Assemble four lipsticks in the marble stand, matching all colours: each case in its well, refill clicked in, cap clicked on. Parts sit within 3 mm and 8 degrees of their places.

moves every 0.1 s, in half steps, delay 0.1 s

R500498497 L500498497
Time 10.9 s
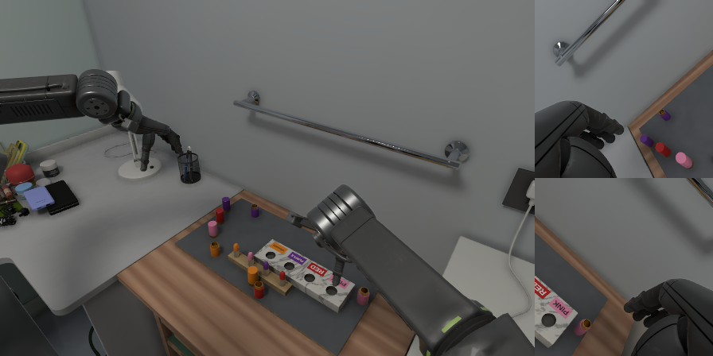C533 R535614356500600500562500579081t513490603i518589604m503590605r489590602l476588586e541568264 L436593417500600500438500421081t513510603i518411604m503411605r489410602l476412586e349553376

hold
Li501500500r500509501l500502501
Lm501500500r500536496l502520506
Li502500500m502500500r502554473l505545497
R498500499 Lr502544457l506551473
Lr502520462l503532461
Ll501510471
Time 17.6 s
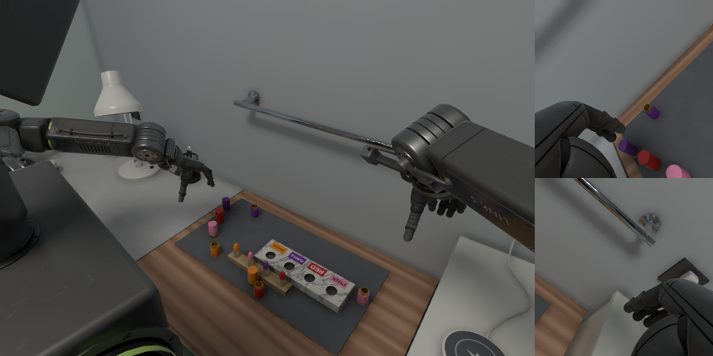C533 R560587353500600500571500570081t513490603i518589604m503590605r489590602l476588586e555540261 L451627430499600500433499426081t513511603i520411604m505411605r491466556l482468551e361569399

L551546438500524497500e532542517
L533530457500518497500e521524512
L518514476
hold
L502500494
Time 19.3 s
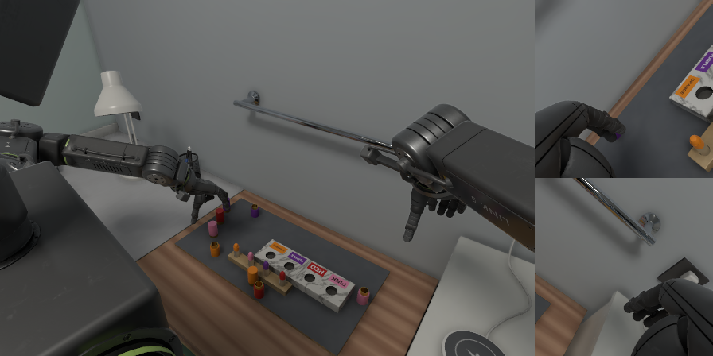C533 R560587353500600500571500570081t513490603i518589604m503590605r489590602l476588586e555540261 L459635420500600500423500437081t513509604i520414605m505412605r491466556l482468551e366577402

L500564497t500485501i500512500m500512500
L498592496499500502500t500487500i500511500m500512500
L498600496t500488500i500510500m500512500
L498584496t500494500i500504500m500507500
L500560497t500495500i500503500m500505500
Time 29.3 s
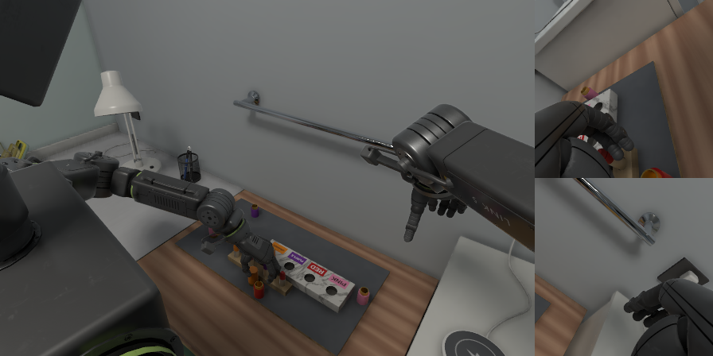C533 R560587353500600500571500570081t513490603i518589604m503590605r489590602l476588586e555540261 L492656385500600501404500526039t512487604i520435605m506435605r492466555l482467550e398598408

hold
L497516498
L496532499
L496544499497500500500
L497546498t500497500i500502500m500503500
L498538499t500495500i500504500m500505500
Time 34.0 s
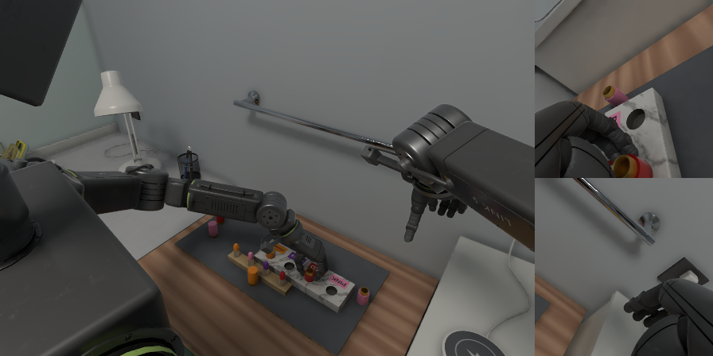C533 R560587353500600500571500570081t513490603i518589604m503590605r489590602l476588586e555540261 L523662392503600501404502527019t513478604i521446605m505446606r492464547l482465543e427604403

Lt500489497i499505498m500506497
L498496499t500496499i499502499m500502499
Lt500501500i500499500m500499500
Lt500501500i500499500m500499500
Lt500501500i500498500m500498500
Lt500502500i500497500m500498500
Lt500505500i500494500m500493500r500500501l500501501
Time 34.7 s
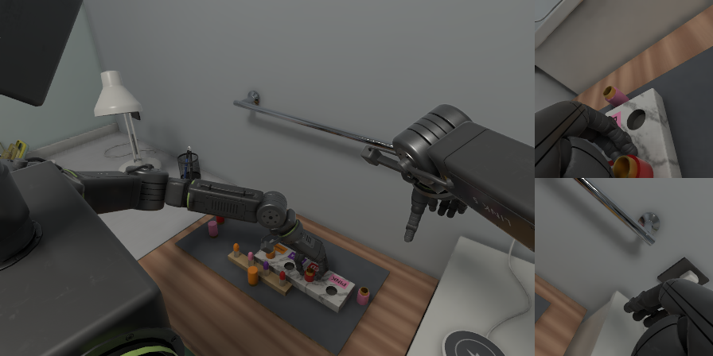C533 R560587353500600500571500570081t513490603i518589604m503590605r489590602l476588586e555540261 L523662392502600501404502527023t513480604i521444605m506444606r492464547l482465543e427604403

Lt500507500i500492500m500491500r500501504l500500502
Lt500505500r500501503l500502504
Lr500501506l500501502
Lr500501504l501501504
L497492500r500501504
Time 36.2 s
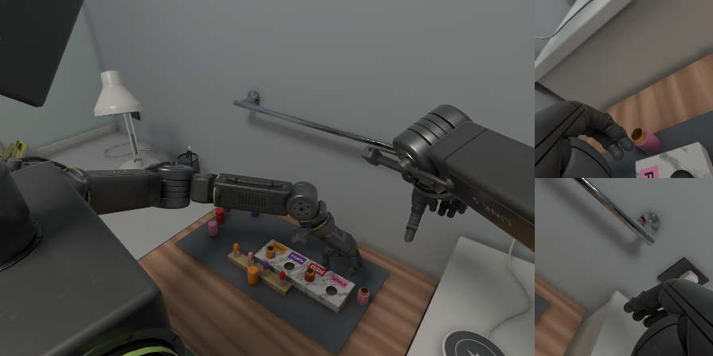C533 R560587353500600500572500570081t513490603i518589604m503590605r489590602l476588586e555540261 L542652385501600500404501527039t513487604i520435605m506435606r492466556l482467550e445600398

L562520472
L535518484
hold
L502504497500500500500
hold
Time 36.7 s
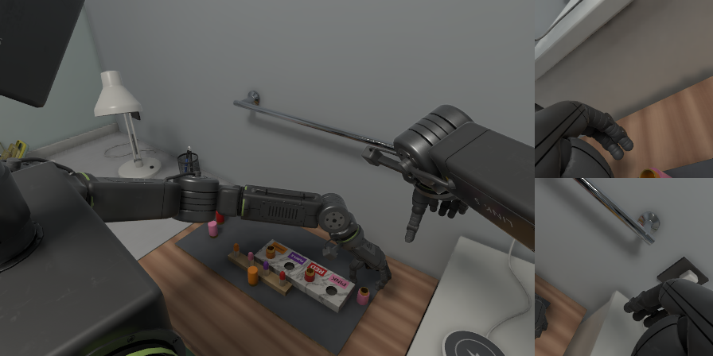C533 R560587353500600500571500570081t513490603i518589604m503590605r489590602l476588586e555540261 L555656380500600500404500527039t513487604i520435605m506435606r492466556l482467550e459599387

hold
hold
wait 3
L494498501
hold
hold
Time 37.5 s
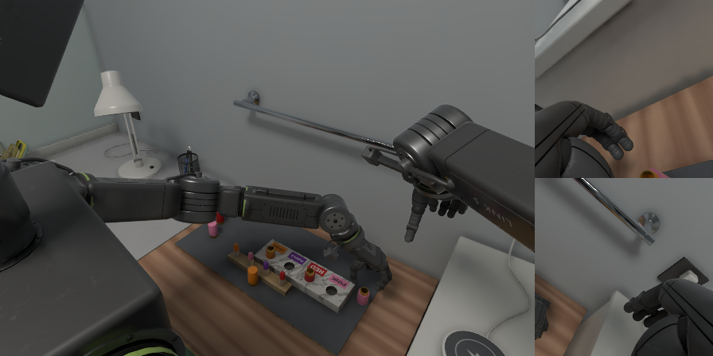C533 R560587353500600500571500570081t513490603i518589604m503590605r489590602l476588586e555540261 L555656380500600500404500527039t513487604i520435605m506435606r492466556l482467550e459599387

hold
L494514501
L494530501
L496542499
L496544499t500497500i500502500m500504499
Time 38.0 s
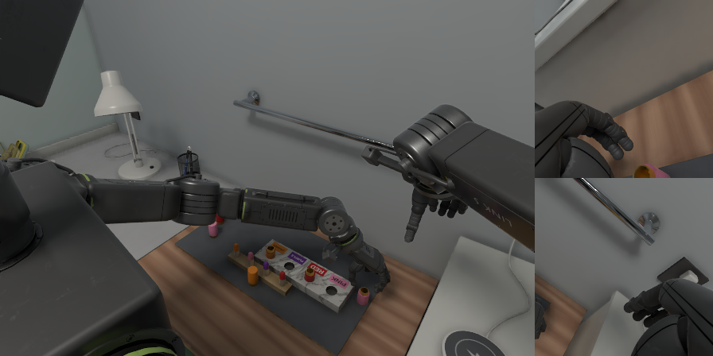C533 R560587353500600500571500570081t513490603i518589604m503590605r489590602l476588586e555540261 L554659380500600500404500527039t513487604i520435605m506435606r492466556l482467550e459600386

L497536498t500495500i500504500m500506499
L496526499t500495500m500505500
L496514499t500496500i500504500m500504500
Lt500496500i500504500m500504500
Lt500496500m500505500
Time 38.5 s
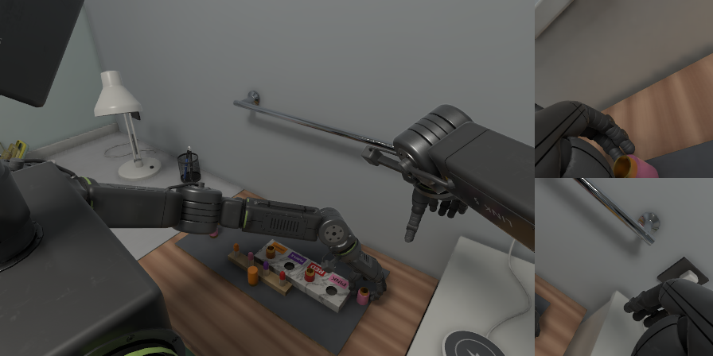C533 R560587353500600500571500570081t513490603i518589604m503590605r489590602l476588586e555540261 L554665380500600500404500527028t513481604i520440605m506441605r492466556l482467550e460603383

Lt500496500i500503500m500505500
Lt500496500i500504500m500505500
Lt500501500m500499500
Li500504501m500499500
Lt500495499i500499500m500503499
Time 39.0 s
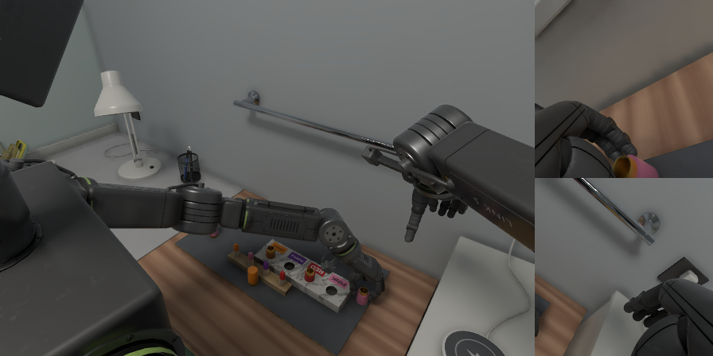C533 R560587353500600500571500570081t513490603i518589604m503590605r489590602l476588586e555540261 L554665380500600500404500527023t513480605i520444605m506444606r492466556l482467550e460603383

L497490500t501489497i500501499m499506498r500500498l500500499
L494478501t501488498i500502499l500500498
L483458502t501489498i499504499m500506498r500500497l501500498
L459438504i499505499m500507498l501500498e455482558
L431438507t500489497i499506498r500500498l501500498e428484576
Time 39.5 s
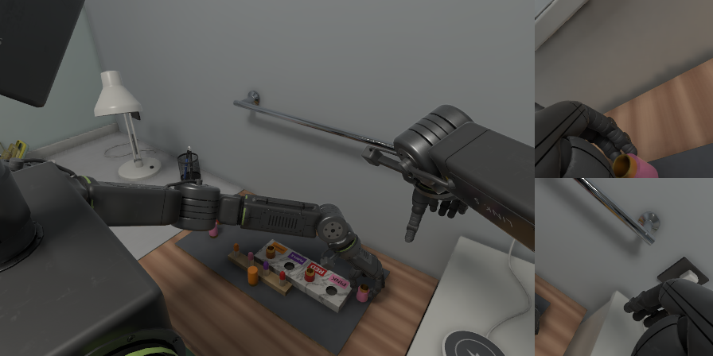C533 R561587353500600500571500570081t513490603i518589604m503590605r489590602l476588586e555540261 L553662380500600500404500527021t513478605i520444605m505445605r492466553l482467548e459602384

L406454510t500487496m500508497r500500498l500500498
L404480509500500500500t500485496i499506498r500500498l500500498
L423502508r500500498l500500498
L449510503m499508497r500500498
Lr500500498l500499498
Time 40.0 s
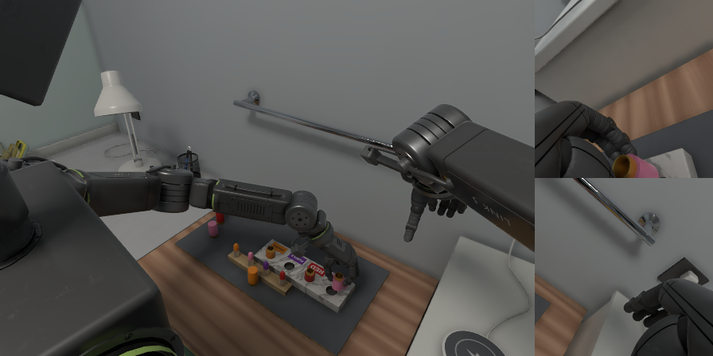C533 R560587353500600500571500570081t513490603i518589604m503590605r489590602l476588586e555540261 L538655382501600501404501527020t513478605i519445605m506445605r492466550l482467545e443601398

hold
L496502499
Lr499499499l500499499
hold
hold
L496502499
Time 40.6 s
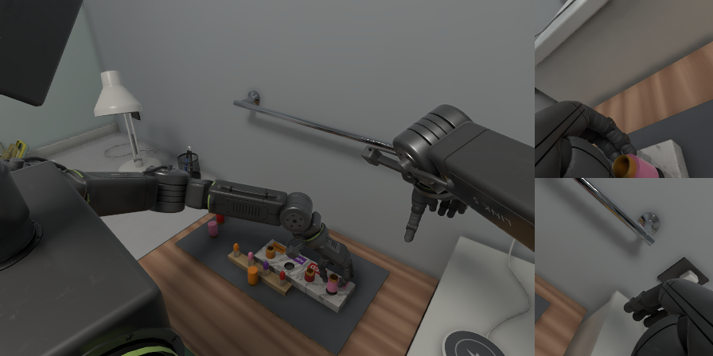C533 R560587353500600500571500570081t513490603i518589604m503590605r489590602l476588586e555540261 L536656382500600500404500527020t513477605i519444605m505445605r491466548l482465543e440602399

L494506501r500499499
L494510501
L496512499
L497512498
L498512499
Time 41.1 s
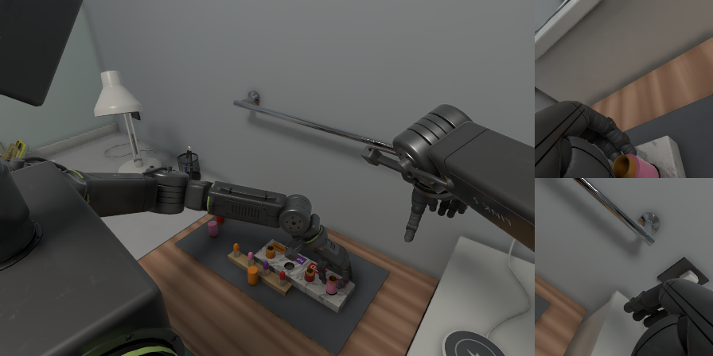C533 R560587353500600500571500570081t513490603i518589604m503590605r489590602l476588586e555540261 L535658382500600500404500527020t513477605i519444605m505445605r491465547l482465543e440603399

L498512499
L497512500
L497512500
L497512500
hold
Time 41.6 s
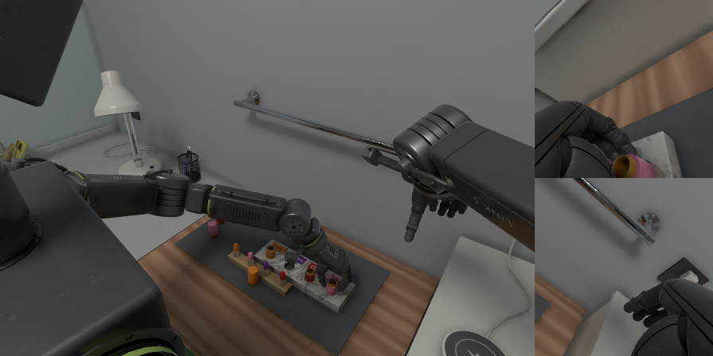C533 R560587353500600500571500570081t513490603i518589604m503590605r489590602l476588586e555540261 L535661383500600500404500527020t513477605i519444605m505445605r491465547l482465543e440604398

L497504498
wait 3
L498498499t500493498i500503499m500504498
L498496499t501500500i500500501m500501500
Lt500501500i500499500m500499500
Lt500501500i500498500m500498500
Lt500502500i500498500m500498500
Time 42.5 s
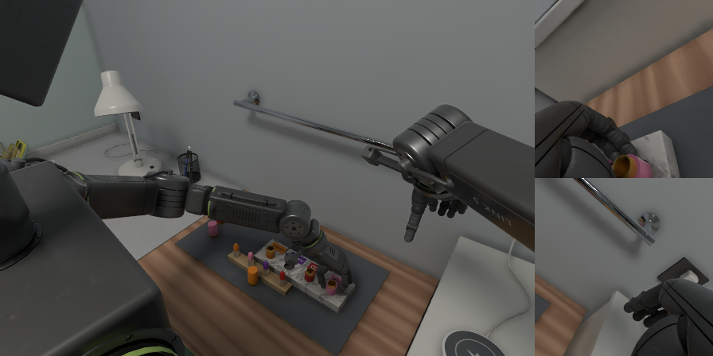C533 R560587353500600500571500570081t513490603i518589604m503590605r489590602l476588586e555540261 L535662382500600500404500527023t513479605i519443605m505444606r491465547l482465543e440604398

Lt500502500i500497500m500497500
Lt500507500i500492500m500492500r500500502l500500502
Li500494500r500501503l500501503
Lr500501506l500502505
hold
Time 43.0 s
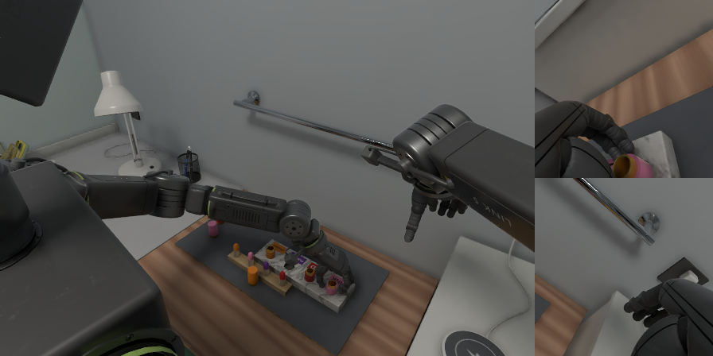C533 R560587353500600500571500570081t513490603i518589604m503590605r489590602l476588586e555540261 L535662382500600500404500527036t513485605i519436605m505437606r492465549l482465544e440604398

L497490500l500500502
L497474500r500500502l501500501
L495448504r500500502l501500501
L490420510500498500500l501501502
L478410531500494500500l500500501
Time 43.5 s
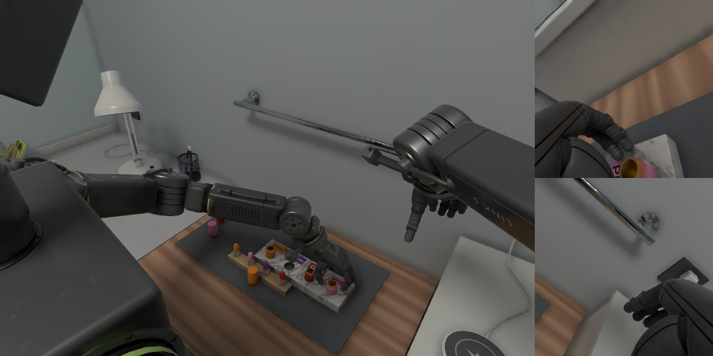C533 R560587353500600500571500570081t513490603i518589604m503590605r489590602l476588586e555540261 L535657383501600500404500527039t513487605i519436605m505435606r492466554l482467549e439602400

L459424562500488500500r500500501l500500501e456460540
L441450591500482500500e440466542
L431478608500480500500
L427496613500480500500
L427506616500478500500
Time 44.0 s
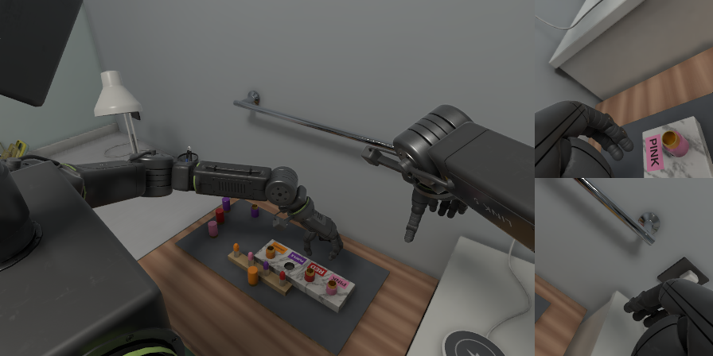C533 R560587353500600500571500570081t513490603i518589604m503590605r489590602l476588586e555540261 L527645396501600500402501518039t513487605i519436605m505435606r492466556l482467550e430596407

L427510616500478500500
L426514615499478502500
L425514616500478503500
L426514615502478501500
L427514616502478501500e459488506
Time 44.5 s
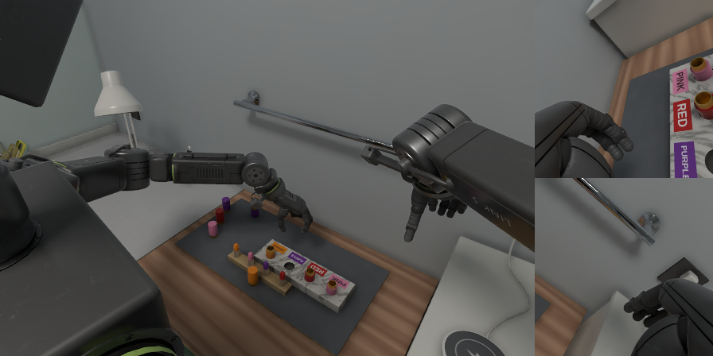C533 R560587353500600500571500570081t513490603i518589604m503590605r489590602l476588586e555540261 L512647420500600500400500503039t513487605i519436605m505435606r492466556l482467550e416595410

L427514616500478500500
L426514617500478500500
L427514616500478500500
L427516613502478501500
L430520610502478501500
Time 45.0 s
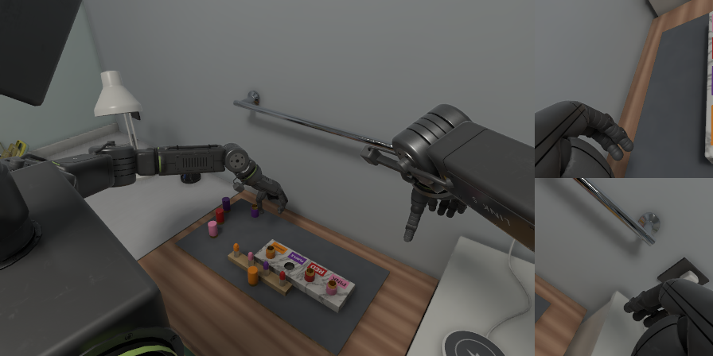C533 R560587353500600500571500570081t513490603i518589604m503590605r489590602l476588586e555540261 L498651444500600499401500487039t513487605i519436605m505435606r492466556l482467550e409593411

L439522594503482500500
L454524568503486500500
L471520541
hold
hold
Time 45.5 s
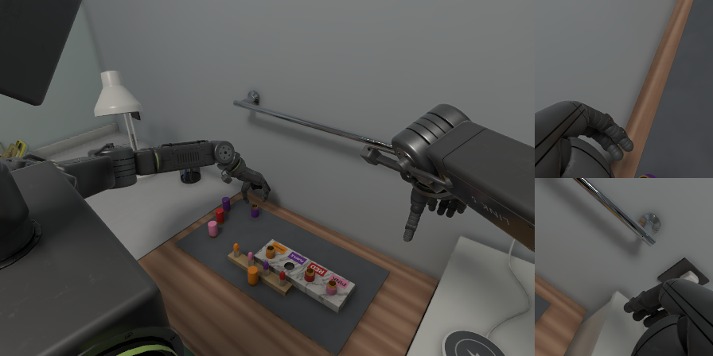C533 R560587353500600500571500570081t513490603i518589604m503590605r489590602l476588586e555540261 L486655462500600500403500476039t513487605i519436605m505435606r492466556l482467550e409595410

hold
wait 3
L501498498
L502498497
hold
hold
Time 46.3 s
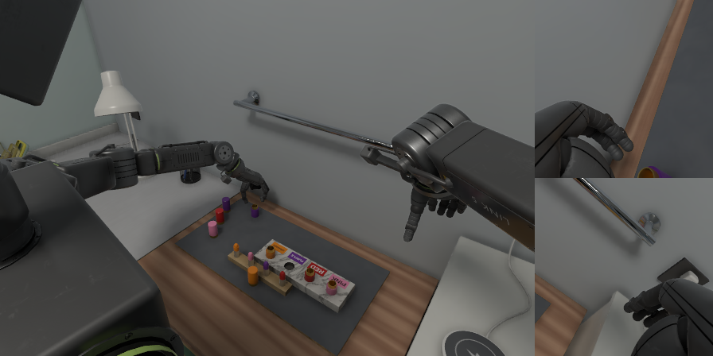C533 R560587353500600500571500570081t513490603i518589604m503590605r489590602l476588586e555540261 L486656463500600501403500475039t513487605i519436605m505435606r492466556l482467550e410595410

hold
hold
L498512496
L497528498
L497540498
L500544497t500497500i501502500m500503500
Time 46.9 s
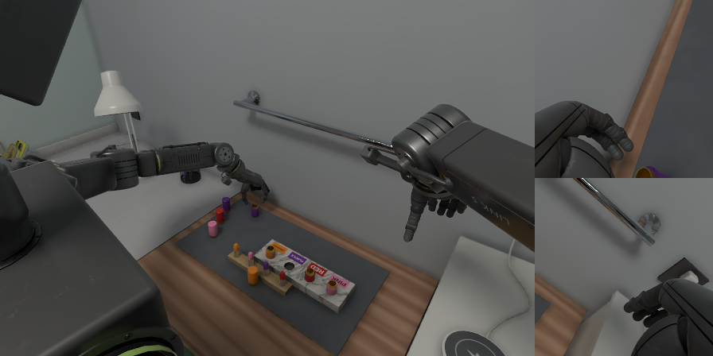C533 R560587353500600500571500570081t513490603i518589604m503590605r489590602l476588586e555540261 L486658463500600501403500475039t513487605i519436605m505435606r492466556l482467550e410596410

L500536497t500495500i501505500m500506500
L500526497500500500500t499495500
Lt499495500i500505500m500506500
Lt500495500i500505500m500506500
Lt500495500i500505500m500506500
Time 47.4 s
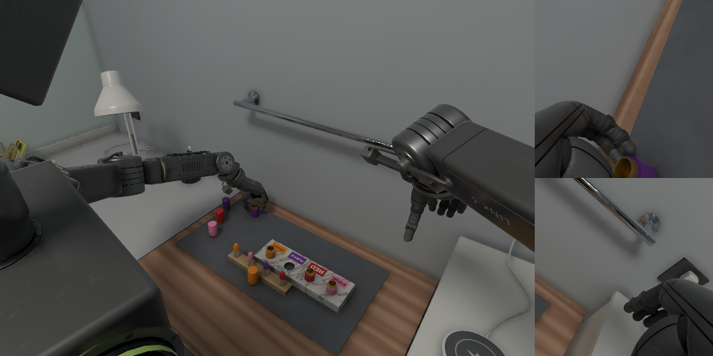C533 R560587353500600500571500570081t513490603i518589604m503590605r489590602l476588586e555540261 L486665463500600500403500475026t512481605i520441605m505442606r492466556l482467550e414599408

L500500497t500495500i500505500m500506500
Lt500500499i500505500m500501499
Lt500498499i499501500m500502499
Lt501491498i499502499m500504498r500500499
Lt501485497i499504499m500507498r500500497l500500498
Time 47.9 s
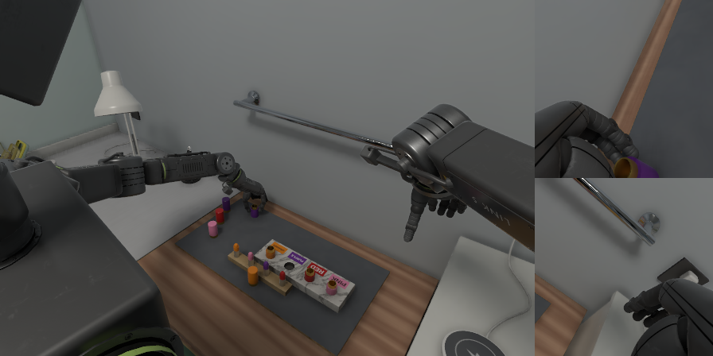C533 R560587353500600500571500570081t513490603i518589604m503590605r489590602l476588586e555540261 L486665463500600500403500475022t512480605i520446606m505445606r492466556l482467550e414599408

L499492494t501487497m500506498l501500498
L500480490i499505499
L511470470i499505498r500500498l501500498e477482510
L522464439r500500498
L534464410m500507497r500500498l500500498
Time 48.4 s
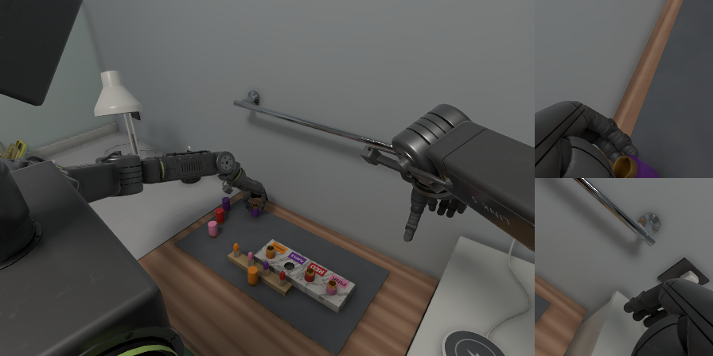C533 R560587353500600500571500570081t513490603i518589604m503590605r489590602l476588586e555540261 L487663462500600500403500475020t513478604i520446606m505446606r492466553l483467548e412598409

L540468390t500487496i499506498m500508497r500500498l500500498
L547470382t500485496i499507498r500500498
L549474376m500508497r500500498l500499498
L550476374r500499498
L549476376
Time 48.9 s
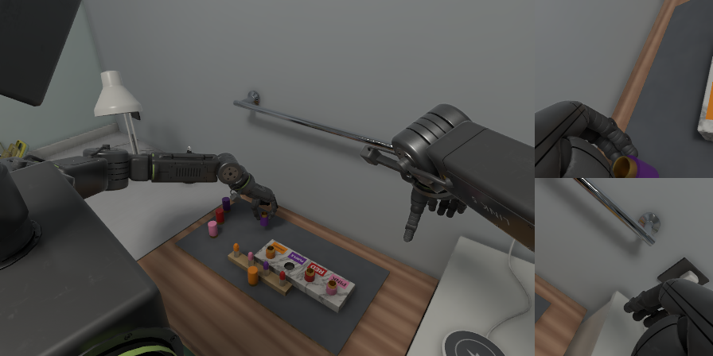C533 R560587353500600500571500570081t513490603i518589604m503590605r489590602l476588586e555540261 L495657441500600501403500475019t513478604i520446605m505446606r492466549l482467545e405595410

L549478376m500509497r500499499l500499499
L549478376
L549486378e539518492
L547494382r499499499e544522489
L539506401e544524486
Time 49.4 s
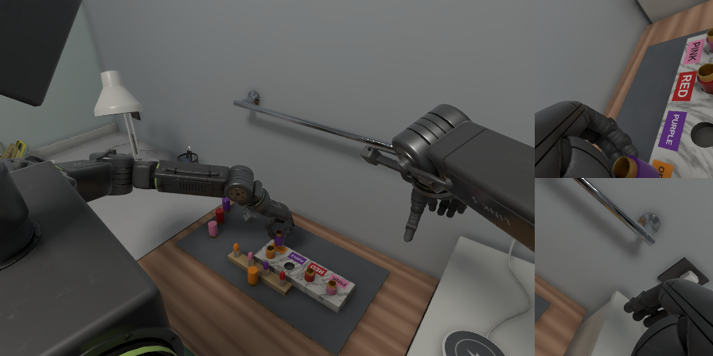C533 R560587353500600500571500570081t513490603i518589604m503590605r489590602l476588586e555540261 L506653416500600501403500475019t513478604i520446605m506446606r492465548l482465543e408598409

L528518428498500499500
L515520458
L506514479
hold
hold
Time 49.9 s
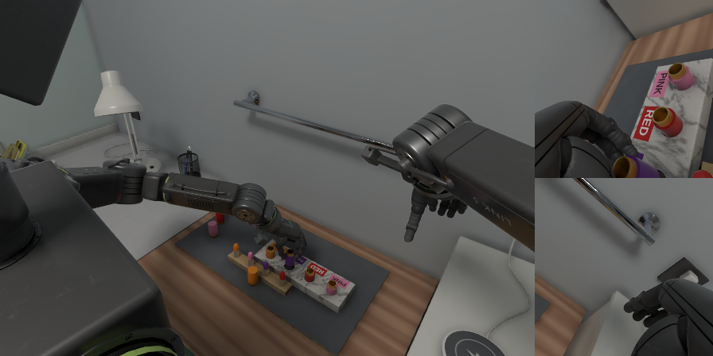C533 R560587353500600500571500570081t513490603i518589604m503590605r489590602l476588586e555540261 L511656402500600500403500475019t513478604i520446605m506446606r491464547l482465543e414603406

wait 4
L497500500
hold
L497500500
hold
hold
L497500500502500501500
L496504499506500499500
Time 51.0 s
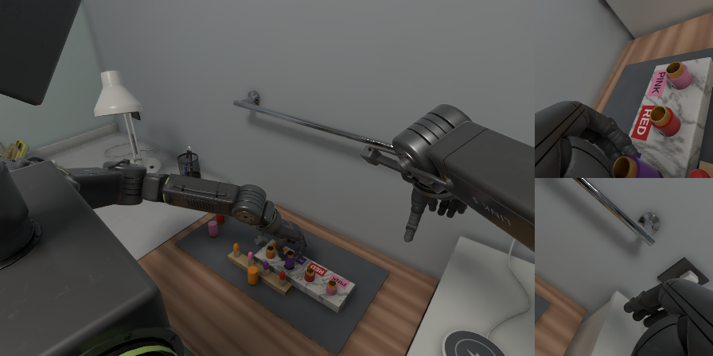C533 R560587353500600500571500570081t513490603i518589604m503590605r489590602l476588586e555540261 L511656402500600500403500475019t513478604i520446605m506446606r491464547l482465543e414603406

L496508499507500501500
L496512499
L497512498
L498512499
L498512499
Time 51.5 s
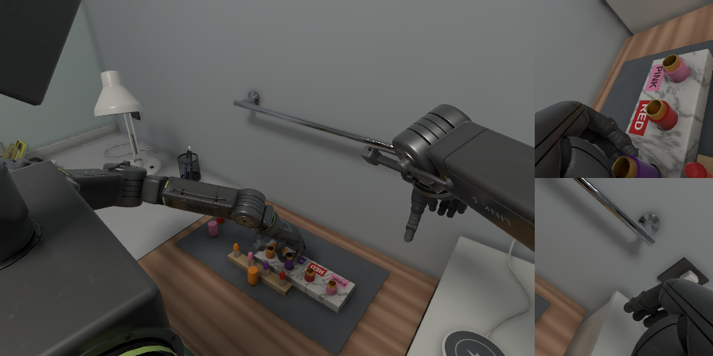C533 R560587353500600500571500570081t513490603i518589604m503590605r489590602l476588586e555540261 L511658402500600503403501475019t513478604i520446605m506446606r491464547l482465543e414603406

L498512499
L498512499
L498512499
L498510499
hold
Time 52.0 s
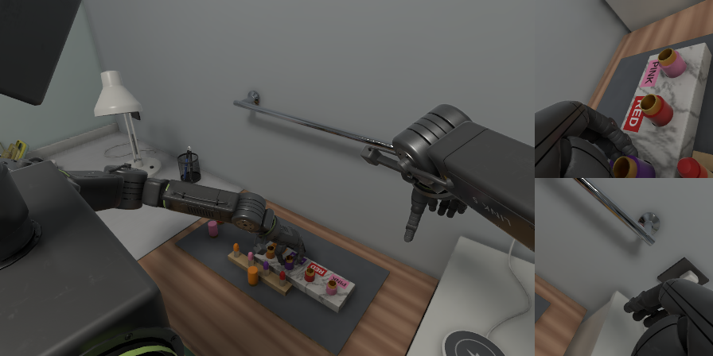C533 R560587353500600500571500570081t513490603i518589604m503590605r489590602l476588586e555540261 L511661402500600503403501475019t513478604i520446605m506446606r491464547l482465543e414605405

L498502499
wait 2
L498498499t501492498i500503499m499505498
L498496499t501500500i500501500m500501500
Lt500501500i500499500m500499500
Lt500501500i500498500m501498500
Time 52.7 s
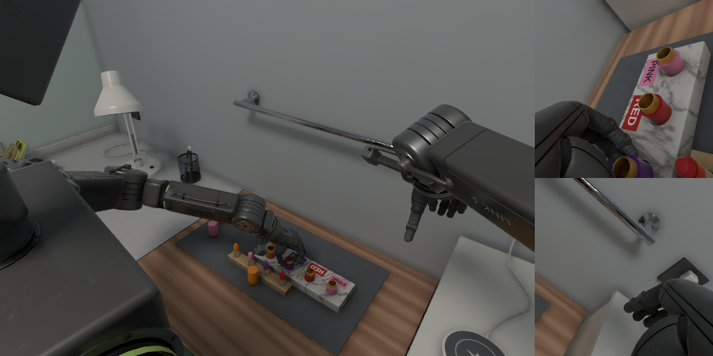C533 R560587353500600500571500570081t513490603i518589604m503590605r489590602l476588586e555540261 L511662402500600503403501475020t513479604i520446605m505446606r491464547l482465543e414605405

Lt499502500i500497500m500498500
Lt500502500i500497500m500497500
Lt500508500i500492500m500490499r500500501l500500501
Lt500506500m500491499r500502505l500502504
Lm500494499l500501503
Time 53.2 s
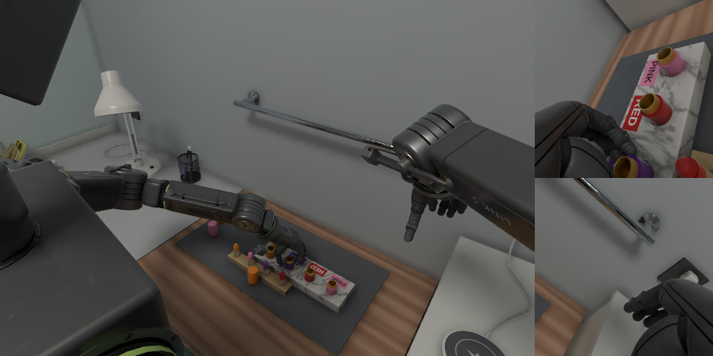C533 R560587353500600500571500570081t513490603i518589604m503590605r489590602l476588586e555540261 L511661402500600503403501475030t513483605i520441605m506440606r491464547l482465543e414605405

Lr500501503
L498492499r500500502l501500501
L497482498l501500502
L495464491r500500502
L490442480498500499500i499499500
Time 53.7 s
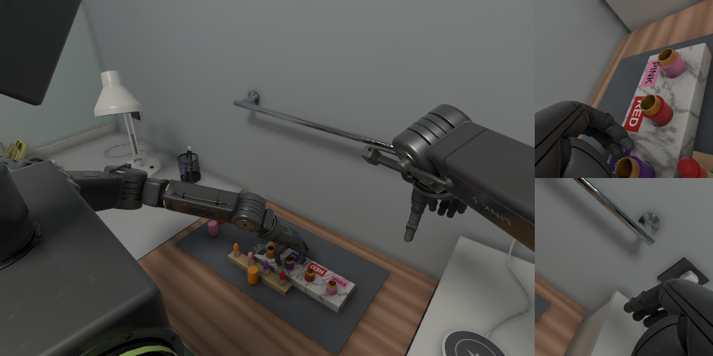C533 R560587353500600500571500570081t513490603i518589604m503590605r489590602l476588586e555540261 L511660402500600503403501475039t513487605i520436605m506434605r491466553l482467547e414605405

L484436459496500499500r500500502l500500501
L474448439494500501500l500500501
L472472435494500501500t500495500i500504500m500504500l500501502
L478496447e491504498
L485508468t500495500i500504500m500504500e497504498
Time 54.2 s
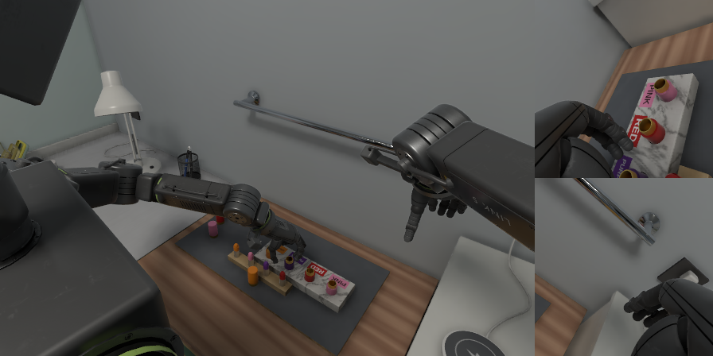C533 R560587353500600500571500570081t513490603i518589604m503590605r489590602l476588586e555540261 L507650394500600501403500475038t513486605i520436605m506435605r491466555l482467549e412603407

L492510484t500496500i500504500m500504500
Lt500497499i500501500m500501500
Lt500492498i500503499m500503499r500500499l501499499
Lt499500500i501500500m499500500r501500500l501500500
Lt500496500i500502500m500502500l500500499
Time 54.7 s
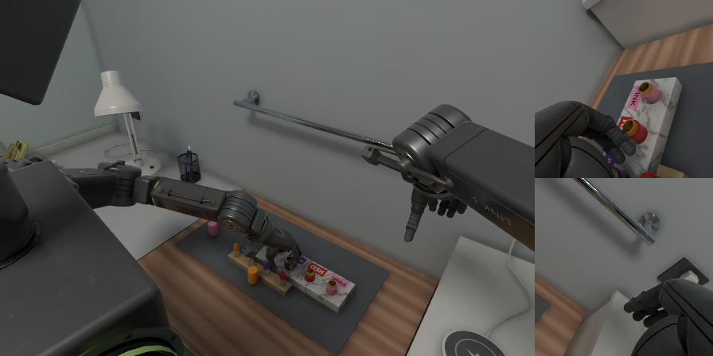C533 R560587353500600500571500570081t513490603i518589604m503590605r489590602l476588586e555540261 L506652390500600500403500475025t513479604i520441605m506440605r491466555l482467550e411603406

L498500499t500502501i500500501m500501501r500500501l500500501
L497514500t500497500i499501500m500502500r499500500l500499500
L497530500t500503500i500500501m500501500l500500501
L497542500t500502500i500501500
L498544499t500499500i500502500m500502500
L498538499t500496500i500506499m500504500
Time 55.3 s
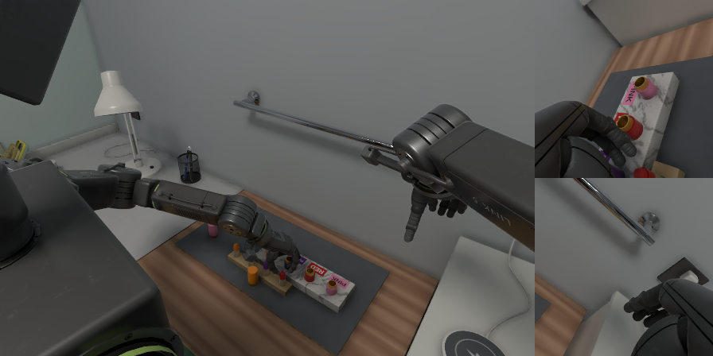C533 R560587353500600500571500570081t513490603i518589604m503590605r489590602l476588586e555540261 L506656390500600500403500475024t513478604i520442606m505442605r491466555l482467550e411605405

L498526499m500504500
L498514499t500496500i500505500m500504500
L498506499t500497500i500504500m500504500
Lt500497500i500504500m500504500
Lt500497500i500505500m500504500
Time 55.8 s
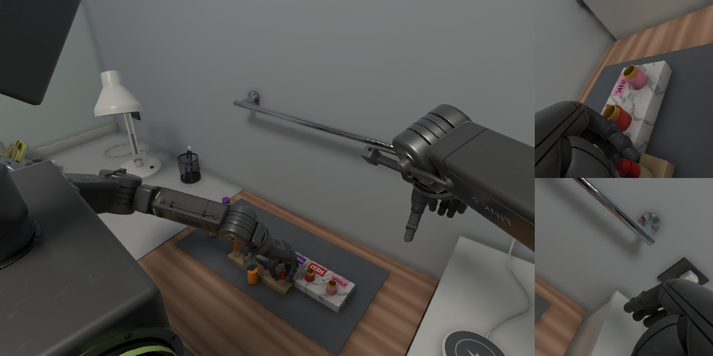C533 R560587353500600500571500570081t513490603i518589604m503590605r489590602l476588586e555540261 L506661390500600500403500475012t513473604i520449605m505448605r491466555l482467551e411607404

Lt500501500i500499500m500504500
Li500499500
Lt501494498i499503499m500501499l501500499
Lt501487496i499506498m500502498r500500498l501500498
L498492499t500491498i500504499m500501499
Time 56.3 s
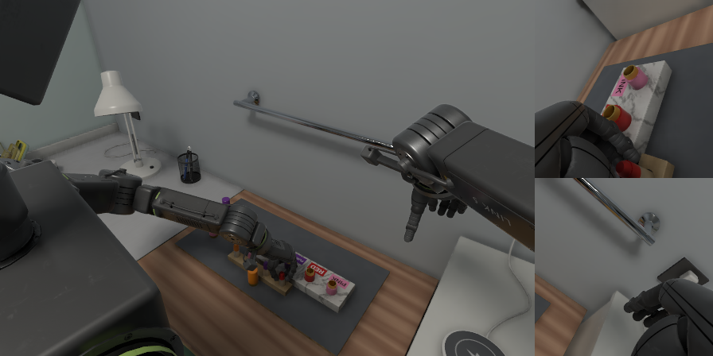C533 R560587353500600500571500570081t513490603i518589604m503590605r489590602l476588586e555540261 L506661390500600500403500475010t513474604i520450605m505452605r491466555l482467550e411607404

L498476499i499505499m500503499r500500497l501500498
L510452500t501492498i499506498m500504498l501500498
L529426502499500502500t501491497m500505498r500500498
L556418506498500503500t501490497i499506498r500500498l500500498
L583428511498500506500r500500498l500500498e589468506
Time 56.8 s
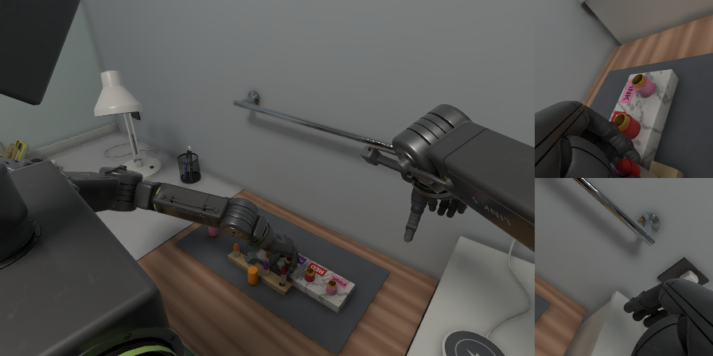C533 R560587353500600500571500570081t513490603i518589604m503590605r489590602l476588586e555540261 L507655390500600500403500475008t512472604i520451605m506451605r491466552l483467547e412605405

L588452510498500506500r500500498e595474498
L572480508r500499498l500499498
L546496506499500502500t502488497i499507498m499505498r500499498
Lt502487496m499506497
L507500501t502489497m499505498r500499498l500499499
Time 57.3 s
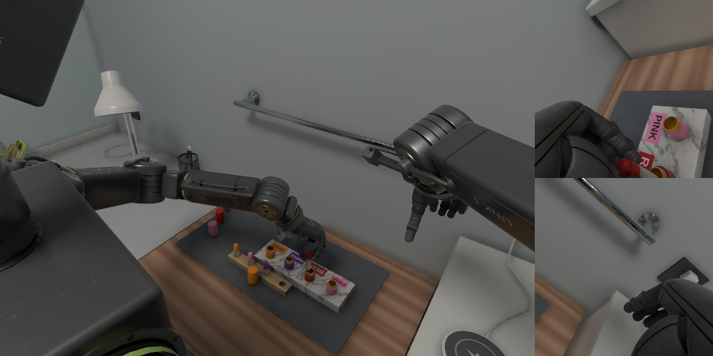C533 R561587353500600500571500570081t513490603i518589604m503590605r489590602l476588586e555540261 L523646392496600498403496475008t513472604i520451606m506451605r492466549l482466544e428601405

Lt501491497i498506498l500499499
Lm500504498r500499499
L498500499r500499499
hold
L493504499498500493500
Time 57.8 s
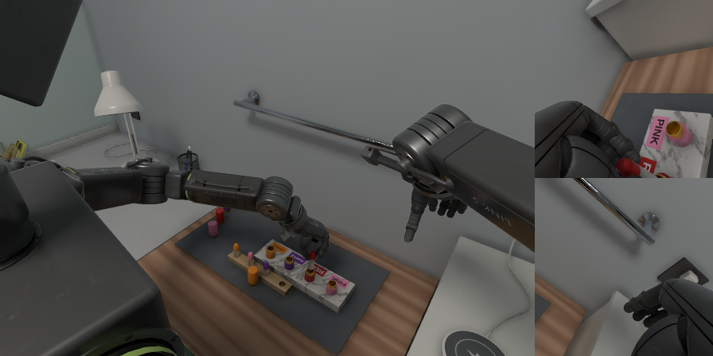C533 R560587353500600500571500570081t513490603i518589604m503590605r489590602l476588586e555540261 L524647392496600498403496475008t513472604i520451606m505452605r492465547l482465543e429601405

L490508500497500488500
L492512501
L494512501498500493500
L497512500
L498512499
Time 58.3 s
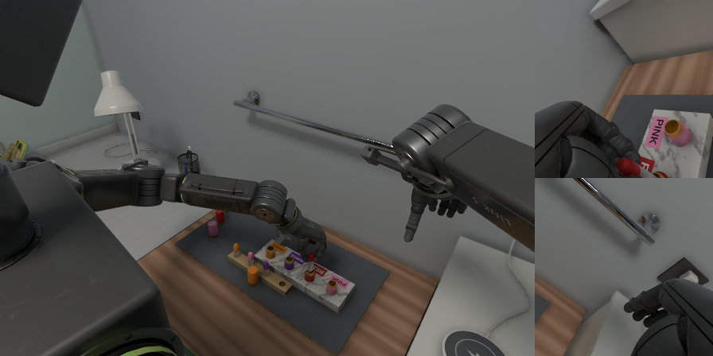C533 R560587353500600500571500570081t513490603i518589604m503590605r489590602l476588586e555540261 L523649392502600496403501475008t513472604i520451606m505451605r492464547l482465543e426603405

L498512499
L497514498
L497514498
L498514499
L498514499
